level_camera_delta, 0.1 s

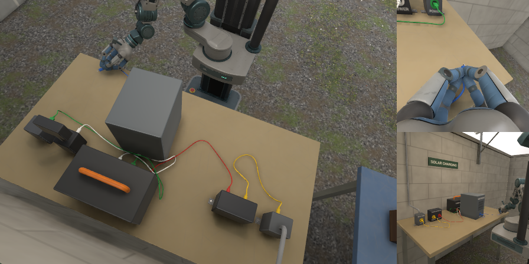R -375 865 740, -74 48 -47, -28 42 86, 1, tips 0 -6 160, 11 0 161, 0 13 156, -14 0 156. Base. Camera 922, 8 90 42, 100 -9 0

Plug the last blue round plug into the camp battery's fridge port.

R486500504503506501499t500512494i482500490m500492497r508500496 B500500500
